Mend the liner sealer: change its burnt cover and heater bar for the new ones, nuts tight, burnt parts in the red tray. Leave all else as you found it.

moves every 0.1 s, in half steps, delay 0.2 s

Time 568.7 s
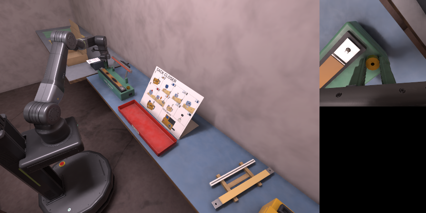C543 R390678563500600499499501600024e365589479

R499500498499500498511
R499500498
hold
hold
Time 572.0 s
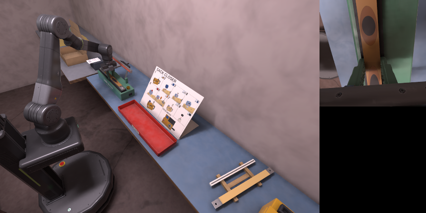C543 R410676518500600500578500563027e374563452

R520462468
R514486478
hold
hold
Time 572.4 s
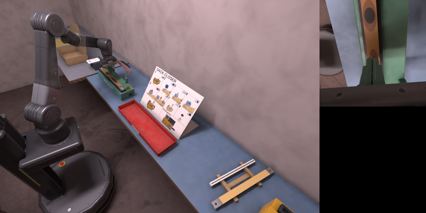C543 R413665514500600500578500563000e374559445

R499498498500500500540
R501498497500500500540
R501498497500500500540
R498498496500500500540
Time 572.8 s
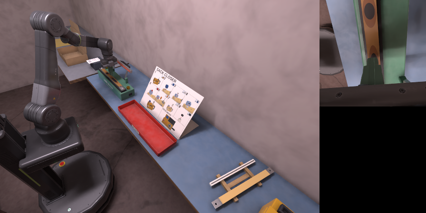C543 R413665514500600500578500563000e374559445

R498498496502500499532
hold
R496502502500500500500
R491514513
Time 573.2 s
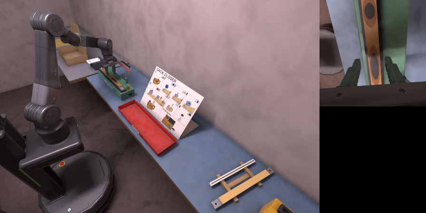C543 R413665513500600500578500563046e374558444

R485528520
R483542521
R489544514
R495536504
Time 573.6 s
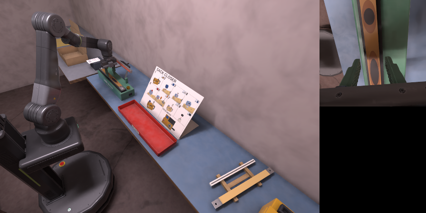C543 R411669516500600500578500563046e373560448

R497522499
R499510498
hold
hold
